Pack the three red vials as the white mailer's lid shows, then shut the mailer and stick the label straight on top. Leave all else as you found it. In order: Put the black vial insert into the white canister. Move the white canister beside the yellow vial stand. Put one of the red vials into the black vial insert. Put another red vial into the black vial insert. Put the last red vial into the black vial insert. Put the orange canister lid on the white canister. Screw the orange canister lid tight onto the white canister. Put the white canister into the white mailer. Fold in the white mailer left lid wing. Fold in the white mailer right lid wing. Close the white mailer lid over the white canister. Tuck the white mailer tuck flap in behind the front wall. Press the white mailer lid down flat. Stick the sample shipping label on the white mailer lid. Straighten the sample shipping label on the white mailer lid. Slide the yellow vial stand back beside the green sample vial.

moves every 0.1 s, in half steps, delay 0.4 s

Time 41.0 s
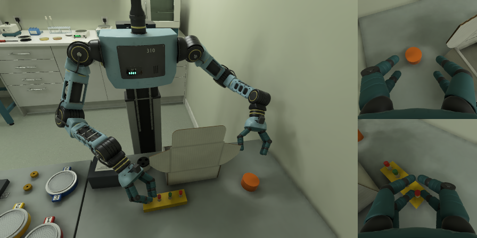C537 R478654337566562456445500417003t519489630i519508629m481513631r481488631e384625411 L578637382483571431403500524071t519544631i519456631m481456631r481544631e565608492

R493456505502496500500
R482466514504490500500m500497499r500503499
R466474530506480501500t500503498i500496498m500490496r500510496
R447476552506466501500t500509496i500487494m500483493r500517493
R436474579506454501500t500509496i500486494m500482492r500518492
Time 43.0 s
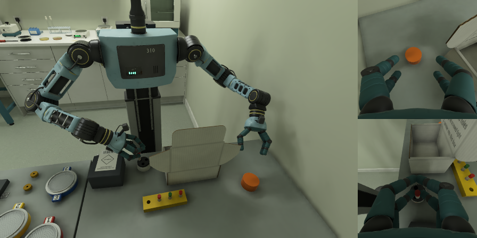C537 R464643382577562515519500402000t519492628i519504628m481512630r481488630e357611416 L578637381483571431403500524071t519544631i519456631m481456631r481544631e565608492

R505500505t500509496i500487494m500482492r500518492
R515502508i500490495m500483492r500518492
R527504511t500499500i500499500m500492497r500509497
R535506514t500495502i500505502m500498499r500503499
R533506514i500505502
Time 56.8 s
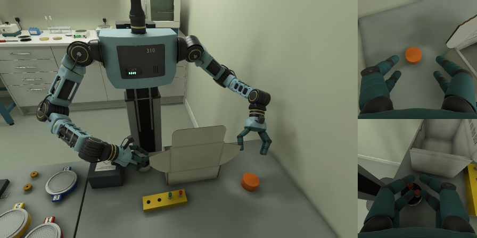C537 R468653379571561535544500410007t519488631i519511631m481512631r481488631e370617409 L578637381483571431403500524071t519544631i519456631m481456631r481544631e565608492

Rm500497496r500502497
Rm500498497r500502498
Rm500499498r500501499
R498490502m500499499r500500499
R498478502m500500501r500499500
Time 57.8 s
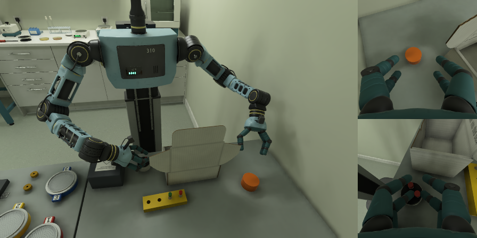C537 R467653379571561535544500410019t519482631i519517631m481513629r481486629e370617409 L578637381483571431403500524071t519544631i519456631m481456631r481544631e565608492

R506492400512504497500
R515494373512506497500
R530494365510508497500
R556496374506510499500
R582498391502514500500
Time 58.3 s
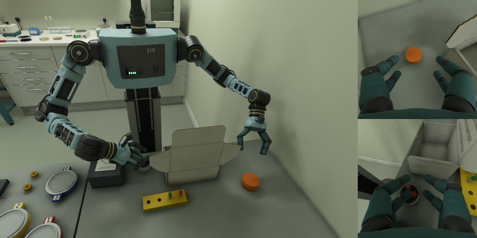C537 R468646375571561536544502410025t519479631i519521631m481520630r481480630e371616405 L578637382483571431403500524071t519544631i519456631m481456631r481544631e565608492

R608502422498518502500
R627504451494520503500
R635510484489524505500e582488488
R632512506485526504500
R611512517483524504500
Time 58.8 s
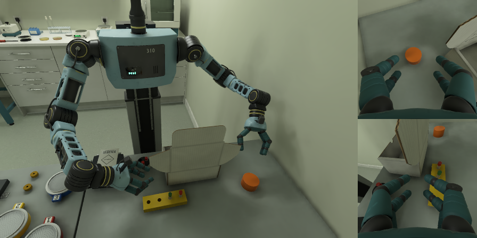C537 R476645349574556537540509409026t519479631i519521631m481520631r481479631e391612391 L578637381483571431403500524071t519544631i519456631m481456631r481544631e565608492

R580510520486520502500
R546506516490514501500
hold
hold
hold
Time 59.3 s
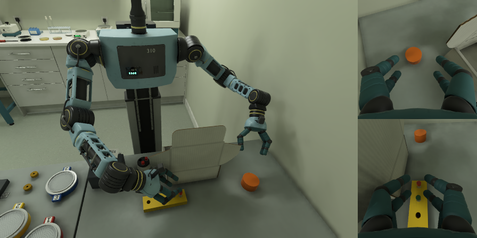C537 R501647344576560523526505403026t519479631i519521631m481521631r481479631e408609388 L578637382483571431403500524071t519544631i519456631m481456631r481544631e565608492

hold
R498506502
R498512502
R498522502
R498528502
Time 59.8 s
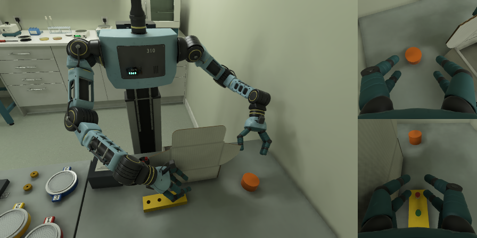C537 R508648345577562516520500402026t519479631i519521631m481520631r481479631e409611390 L578637381483571431403500524071t519544631i519456631m481456631r481544631e565608492

R498528502
R500520502
R498510502
hold
hold
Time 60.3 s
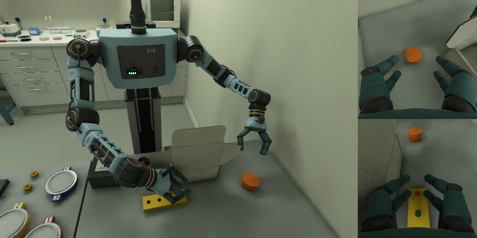C537 R508652345577561516520500402026t519479631i519521631m481520631r481479631e410611390 L578637382483571431403500524071t519544631i519456631m481456631r481544631e565608492

Rt500505500i500494500m500495500r500505500
Ri500490500m500491500r500509500
Rt500505500i500495500m500496500r500504500
Rt500505500i500495500m500496500r500504500
Rt500503500i500499500m500499500
Rt500503499i500494498m500494498r500506498
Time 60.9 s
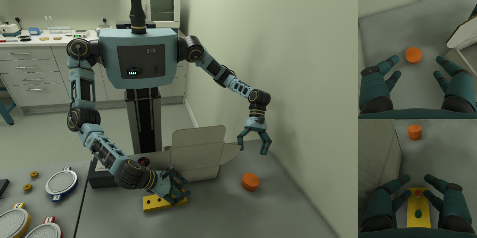C537 R508654345577561516520500402024t519480631i519520631m481520631r481480631e411612391 L578637382483571431403500524071t519544631i519456631m481456631r481544631e565608492

Rt500502500i500498500m500497500r500503500
Rt500504499i500494498m500495498r500505498
Rt500508497i500489495m500488495r500512495
Rt500511495i500483492m500482492r500518492
Ri500487493m500483492
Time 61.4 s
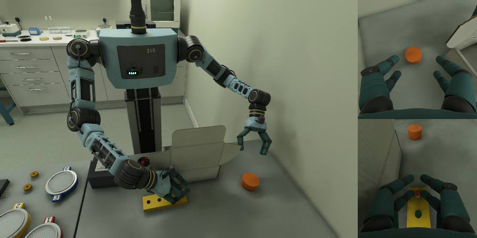C537 R508654345577561516520500402010t519487631i519513631m481514631r481486631e411612391 L578637382483571431403500524071t519544631i519456631m481456631r481544631e565608492

Rt500504498i500494497m500487494r500513494
Rt500497501i500504502m500497499r500502499
Rt500496501i500505502m500498499
hold
Rt500501500i500500499m500494498r500506498
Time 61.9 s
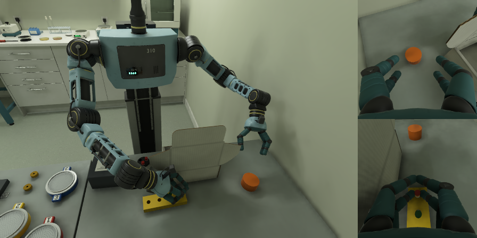C537 R508654345577561516520500402000t519493629i519504628m481512630r481488630e411612391 L578637382483571431403500524071t519544631i519456631m481456631r481544631e565608492

Rt500506498i500491496m500487495r500513495
R498494502t500510496i500486493m500482492r500518492
R498486502
R498472502t500501500i500498500m500492497r500508497
R498458502t500496501i500505502m500498499r500502499
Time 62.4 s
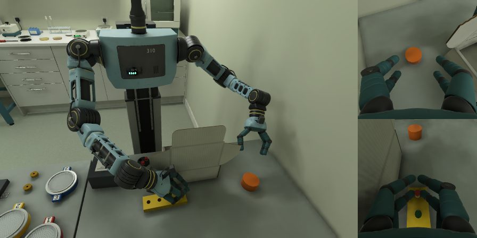C537 R508654345577561516520500402001t519490629i519508629m481513630r481487630e411612391 L578637382483571431403500524071t519544631i519456631m481456631r481544631e565608492

R498446502
R498438502
R488442499t500503499i500496498m500490497r500509497
R473456491498502502500t500508497i500488494m500483493r500516493
R444466483498504502500t500510496i500486493m500482492r500517492
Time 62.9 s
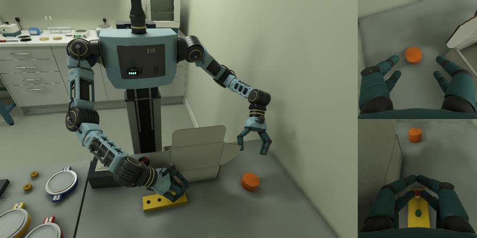C537 R508650345577562516520500402000t519491629i519506629m481513630r481487630e410611390 L578637381483571431403500524071t519544631i519456631m481456631r481544631e565608492

R406470475500506504500t500507497i500489495r500517492
R376472479502508504500t500500499i500499500m500492497r500508497e401498504
R354478494501512506500t500496501i500505502m500498499r500502499e379500518
R352488524503516506500i500505502
R360496560503522506500
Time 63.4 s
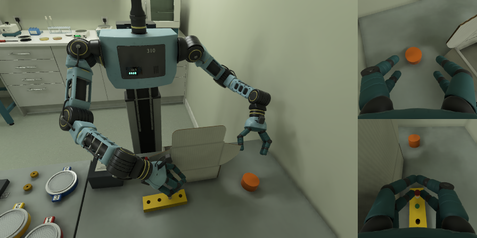C537 R503640344577563514518500402000t519493629i519504627m481512630r481488630e406610388 L578637382483571431403500524071t519544631i519456631m481456631r481544631e565608492

R386504595503526504500t500503499i500496498m500490496r500510496
R418510625504530502500t500508497i500488494m500483493r500517493
R456514646502532498500t500509496i500487493m500482492r500517492
R493516654499532494500t500507497m500483492
R515514639497526492500t500500501i500499500m500492497r500508497
